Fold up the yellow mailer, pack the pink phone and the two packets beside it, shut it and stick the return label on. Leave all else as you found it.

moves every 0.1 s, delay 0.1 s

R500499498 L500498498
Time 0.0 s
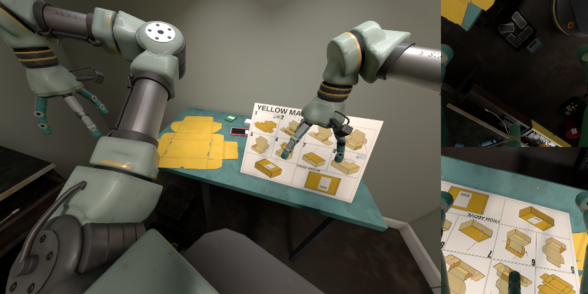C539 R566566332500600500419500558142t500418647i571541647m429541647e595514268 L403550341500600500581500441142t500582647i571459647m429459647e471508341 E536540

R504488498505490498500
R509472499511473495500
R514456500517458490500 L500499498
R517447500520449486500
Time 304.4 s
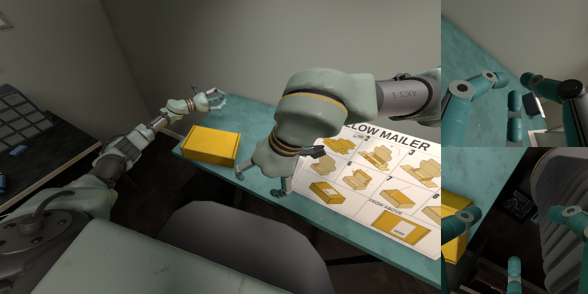C548 R529582299494599513457509410084t500450647i543525646m457525646e602525292 L505592413589502545502400501016t500517646i514492646m486492647e421590324 E517549

hold
B499497497
B495488488
B488475474
L505496495 B481461460
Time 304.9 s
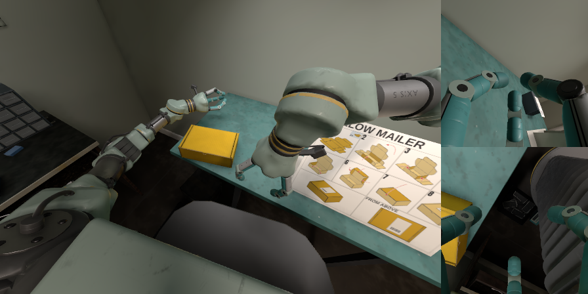C549 R529582298495599512457509410084t500450647i543525646m457525646e602525292 L506593413589502545501400502016t500516646i514492646m486492647e421590322 E517549

B476451449
B473444442
B471441439
B471441440
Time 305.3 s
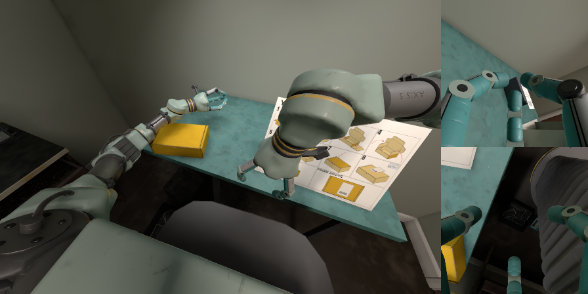C548 R529582298494599513457509410084t500450647i543525646m457525646e598525295 L506592413589502545502400501016t500516646i514492646m486492647e415590324 E517549

B473446444
B477454452
B483465463
B490477476
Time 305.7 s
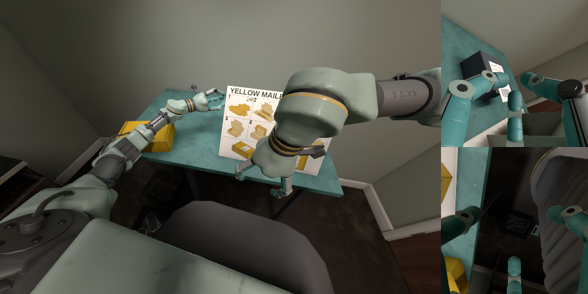C548 R528582299494599513457509410084t500450647i543525646m457525646e598525296 L505592414589502545502400501016t500516646i514492646m486492647e416590325 E517549

hold
hold
hold
hold
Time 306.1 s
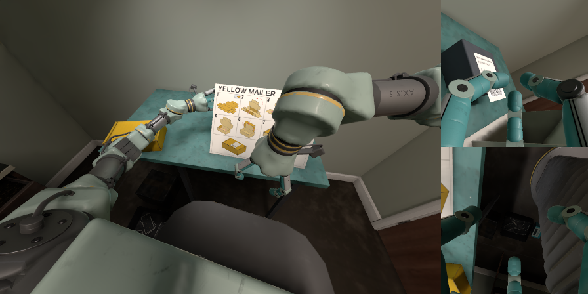C548 R528582299494599513457509410084t500450647i543525646m457525646e601525292 L504593414589502545502400501016t500516646i514492646m486492647e420590324 E517549

L503496496501500500500
hold
hold
hold
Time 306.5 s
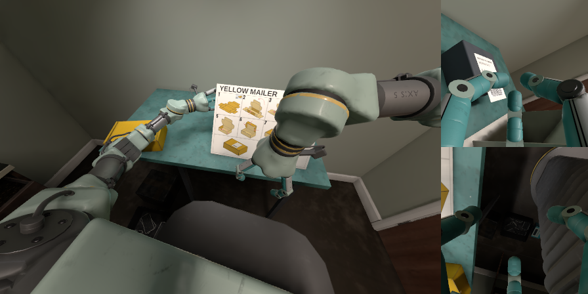C548 R529582299494599513457509410084t500450647i543525646m457525646e602525292 L505592413589502545502400501016t500516646i514492646m486492647e420590324 E517549

hold
hold
R500499498 L500498498
hold
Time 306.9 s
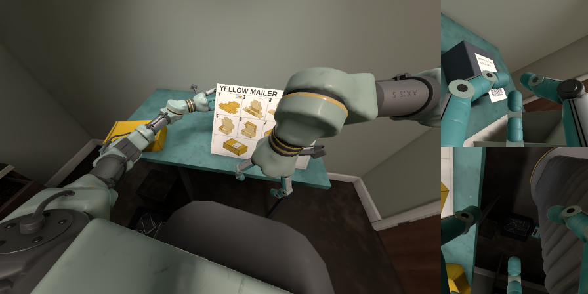C548 R529582299494599513457509410084t500450647i543525646m457525646e602525292 L505592414589502545501400501016t500516646i514492646m486492647e421590323 E517549

hold
L506513495
L511529493
L516543490
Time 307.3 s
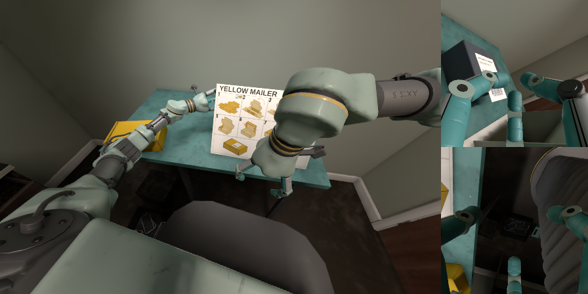C548 R529582299494599513457509410084t500450647i543525646m457525646e602525292 L506594413589502545501400501016t500517646i514492646m486492647e421591324 E517549

L517545489
L519541490
L519534492
L514522495
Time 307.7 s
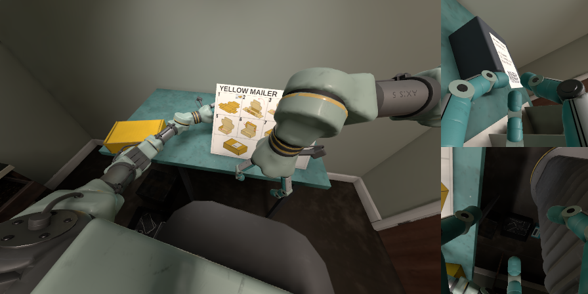C548 R529582299494599513457509410084t500450647i543525646m457525646e602525292 L511608410589502545501400501016t500516646i514492646m486492647e427599321 E517549

hold
hold
L501499498
hold
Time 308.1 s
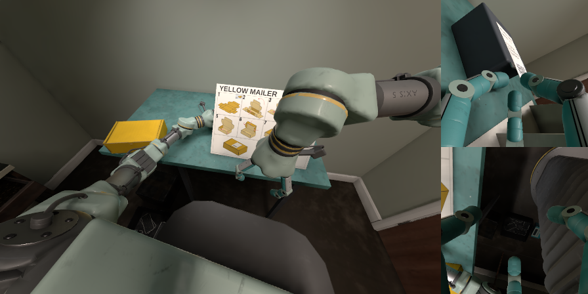C548 R529582299494599513457509410084t500450647i543525646m457525646e602525292 L513613410589501545501400501016t500516646i514492646m486492647e431602320 E517549

hold
L506498499
L511497499
L515497500
L517497500
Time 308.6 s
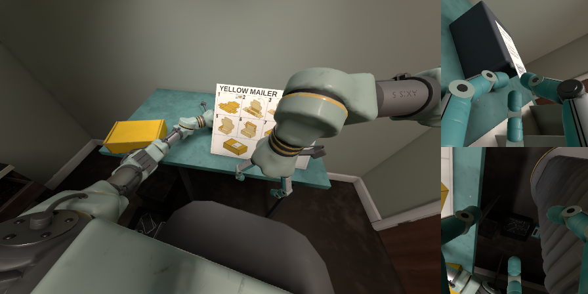C548 R529582299494599513457509410084t500450647i543525646m457525646e602525292 L515613410589501545501400501016t500516646i514492646m486492647e432602320 E517549

L517498500
L517498500
L517498500
L515498500
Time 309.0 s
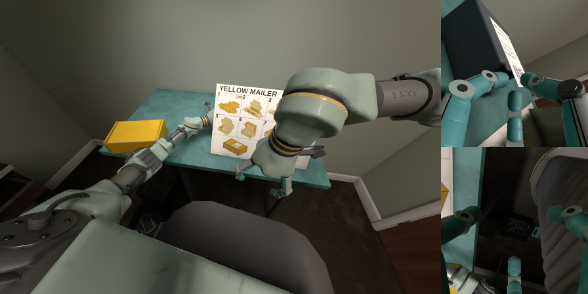C548 R529582299494599513457509410084t500450647i543525646m457525646e602525292 L520613410589502545501400501016t500516646i514492646m486492647e436602321 E517549

L511498499
hold
hold
hold
